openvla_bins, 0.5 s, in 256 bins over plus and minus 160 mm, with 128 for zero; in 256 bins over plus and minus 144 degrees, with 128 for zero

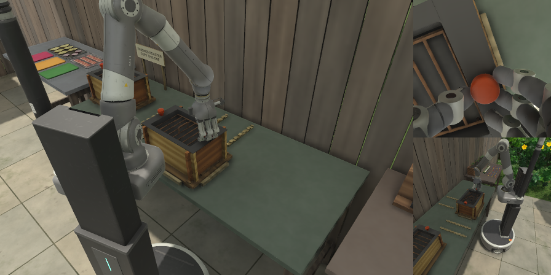R -9 -17 1333, 5 80 60, 40 53 -75, 23, tips 0 -21 175, 30 21 178, 0 25 179, -30 15 176. Base. Camera 1016, -4 -80 -59

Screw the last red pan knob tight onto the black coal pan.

131 123 135 130 164 155 13 128 128 128 128 128 128 128 128 128 128 128 128 128 128 128
